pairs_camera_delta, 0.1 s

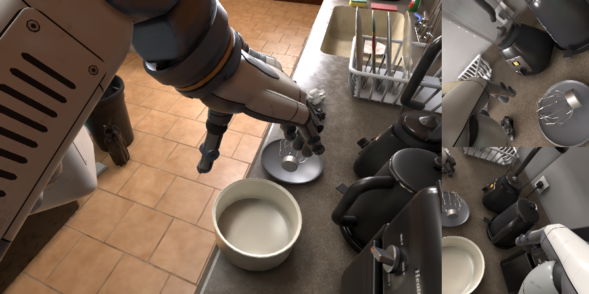R 37 3 313, 2 70 71, 92 -28 26, 96, tips 15 -12 123, 21 106 124, 4 106 125, -13 107 122, -28 104 102. L 110 -113 646, 17 55 82, -98 0 20, 96, tips 15 12 123, 23 -106 124, 6 -106 125, -10 -40 66, -22 -39 59. Camera 588, -2 -70 -71

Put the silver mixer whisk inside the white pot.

R: position x=+0 y=+0 z=+0 rotation rx=+0.0 ry=-0.1 rz=+0.0 | L: position x=+34 y=+33 z=+16 rotation rx=+3.2 ry=+7.2 rz=+4.3 thumb thumb_x=+0 thumb_y=+0 thumb_z=+0 index index_x=-1 index_y=+0 index_z=+0 middle middle_x=+0 middle_y=+0 middle_z=+0 ring ring_x=+0 ring_y=+0 ring_z=+0 little little_x=+0 little_y=+0 little_z=+1
